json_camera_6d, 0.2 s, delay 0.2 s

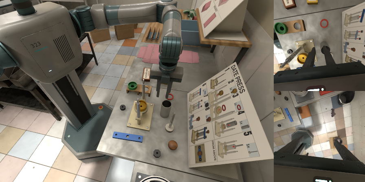R -348 133 206, 3 66 75, -61 61 -51, 128. L 127 18 666, 3 66 75, 97 15 -18, 32. Base. Camera 1473, -3 -66 -75
{"right": {"position": [-0.348, 0.133, 0.206], "rotation": [0.795, 0.437, -0.420, -0.605, 0.611, -0.511], "gripper": 0.128}, "left": {"position": [0.127, 0.018, 0.666], "rotation": [0.229, -0.734, 0.639, 0.973, 0.150, -0.176], "gripper": 0.032}, "base": [0.000, 0.000, 0.000]}

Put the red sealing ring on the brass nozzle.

{"right": {"position": [-0.348, 0.132, 0.206], "rotation": [0.795, 0.437, -0.421, -0.605, 0.610, -0.512], "gripper": 0.128}, "left": {"position": [0.183, -0.004, 0.757], "rotation": [0.229, -0.735, 0.638, 0.973, 0.151, -0.175], "gripper": 0.000}, "base": [0.000, 0.000, 0.000]}
